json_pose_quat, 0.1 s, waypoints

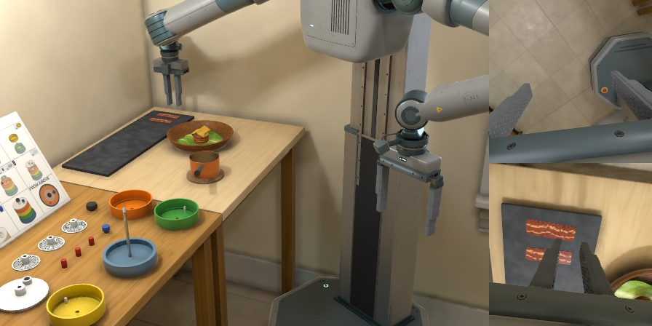R 154 -815 79, -1 1 -100, -46 89 1, 30. L 266 404 153, 0 0 -100, 0 -100 0, 128. Base. Camera 1279 1197 877, -53 -74 -42, -80 59 -3
{"right": {"position": [0.154, -0.815, 0.079], "rotation": [0.003, 0.234, -0.972, -0.006], "gripper": 0.030}, "left": {"position": [0.266, 0.404, 0.153], "rotation": [0.000, 1.000, 0.000, 0.000], "gripper": 0.128}, "base": [0.000, 0.000, 0.000]}

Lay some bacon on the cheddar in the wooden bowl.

{"right": {"position": [0.152, -0.830, 0.077], "rotation": [0.002, 0.234, -0.972, -0.002]}, "left": {"position": [0.266, 0.405, 0.153], "rotation": [0.001, 1.000, 0.000, -0.001]}, "base": [0.000, 0.000, 0.001]}
